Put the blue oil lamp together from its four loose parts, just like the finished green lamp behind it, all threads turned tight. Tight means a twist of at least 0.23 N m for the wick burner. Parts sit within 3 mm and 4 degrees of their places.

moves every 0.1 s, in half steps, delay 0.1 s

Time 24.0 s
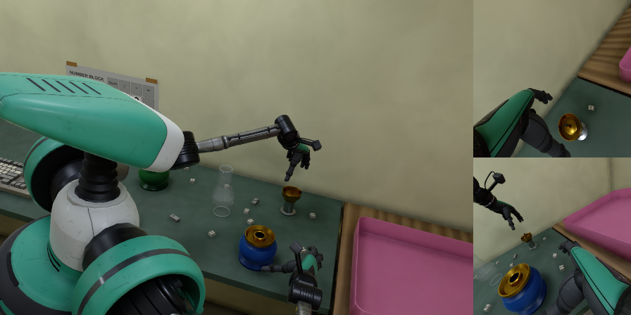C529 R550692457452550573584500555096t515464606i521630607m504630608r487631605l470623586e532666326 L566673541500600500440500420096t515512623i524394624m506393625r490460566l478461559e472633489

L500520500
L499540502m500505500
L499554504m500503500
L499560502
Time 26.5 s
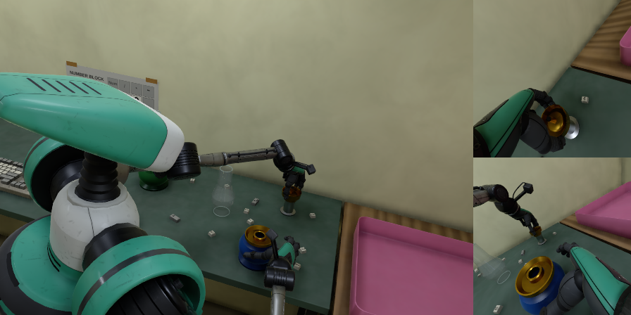C529 R538697473452550573584500555096t515474615i521622613m504625612r487626608l470622587e526678341 L566693541500600500440500420061t515490624i524415625m506414625r490460562l479461556e474639485

R485508523 L501448498
R490504514 L501438498t502469494r500499497l500499498
R494504507 L498434493
R497502503 L490442470500504500500e470508533
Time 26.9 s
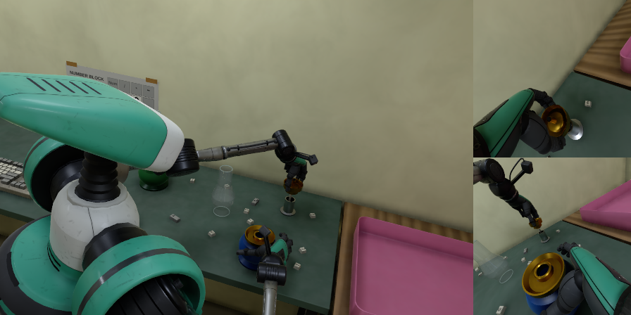C529 R534699478452550573584500555096t515468611i521625611m504626612r487626608l470622587e523681346 L566684541501600500440500420060t515491624i524416626m506415625r490460559l479460553e472637488

L482456445500508500500i498516498r499499499l500499499e455528542
L473470426499512502500e450540538
L464474411499518502500e449542534
L458480403499522502500r500498499l500499499e448538529
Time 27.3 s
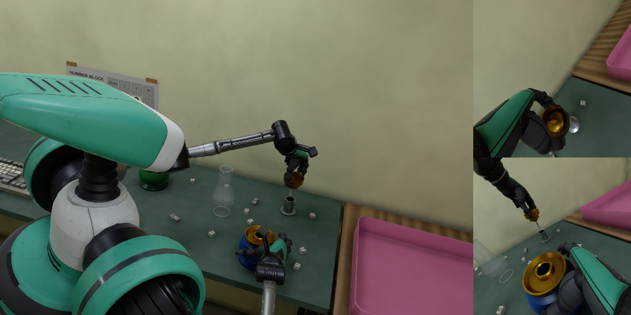C529 R534700479452550573584500555096t515468611i521625611m504626612r487626608l470622587e523682346 L562673531501600501436501423060t515491624i524416625m506415625r490459557l478459552e464642495

L457480401498524499500
L454482402498526501500
L452482404498526501500
L450482405498526501500
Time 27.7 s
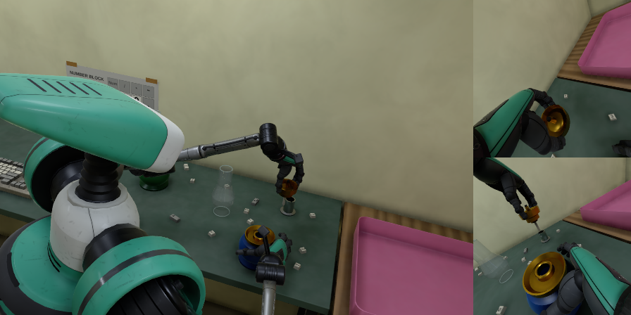C529 R534700479453550573584500555096t515468611i521625611m504626612r487626608l470622587e523682346 L553669510501600501423501436060t515491624i524416625m506415625r490457556l478458551e454650501

L449482407498526501500
L447484408499524502500
L444488412499522502500e477508508
L451502428499518502500
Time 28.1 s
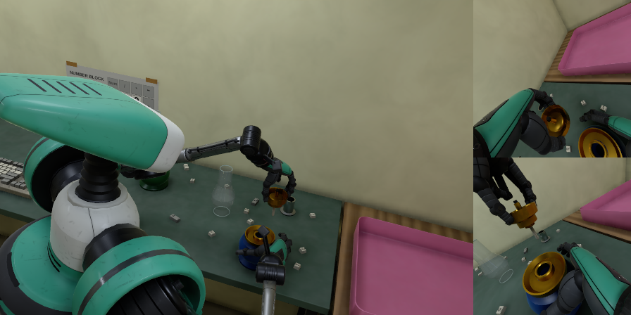C529 R534700479452550573584500555096t515468611i521625611m504626612r487626608l470622587e523682346 L544666492501600501414501449060t515491624i524416625m506415625r490457556l478458551e447654503

L464518449498514501500
L479526469497508503500
L493522488
L499512498
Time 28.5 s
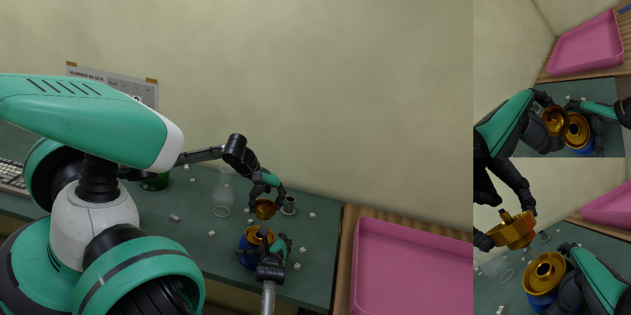C529 R534700479452550573584500555096t515468611i521625611m504626612r487626608l470622587e523682346 L534667478501600501408501460060t515491624i524416625m506415625r490457556l478458551e443657503

hold
hold
Rt500501501i500498501m500499501r500499501l501498502 L500500500
Rt500507505i500493506m500493506r500493505l501494506 L502504501
Rt500511507i500488509m500488509r500488509l501489510 L502508499498502499500
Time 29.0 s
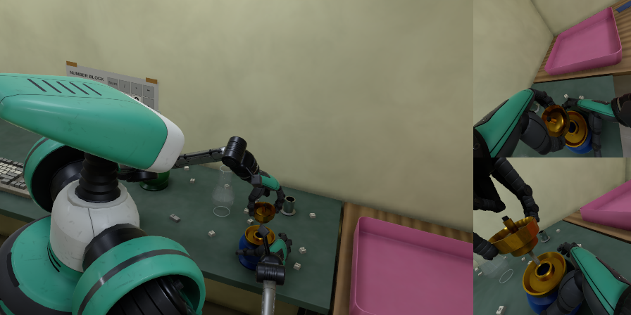C529 R534700479453550573584500555096t515468611i521625611m504626612r487626608l470622587e523682346 L534670478500600500408500460060t515491624i524416625m506415625r490457556l478458551e442657503

Rt500510507i500487509m500487509r500488508l501490509 L501512498
Rt500503503i500486508m500487508r500488507l501490508 L500518500498500499500
Rt500492495i500486506m500487505r500488505l500490507 L500524500
Ri500488503m500487502r500489503 L500526500
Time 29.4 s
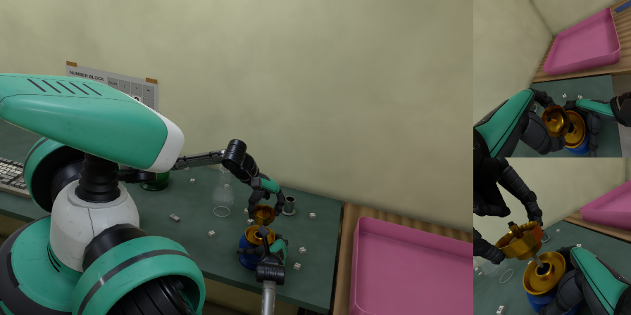C529 R534700479452550573584500555096t515478618i521611622m504611623r488612618l472609599e523682346 L534673477500600499408500461060t515491624i524416625m506415625r490457556l478458551e441659503

Rt500504501i500495501m500499499r500496501l500497502 L500526500
Rt501518508i500494502m500499500 L498522499
Rt501525510i499490502m500497500 L498516499
Rt500516506 L500510500
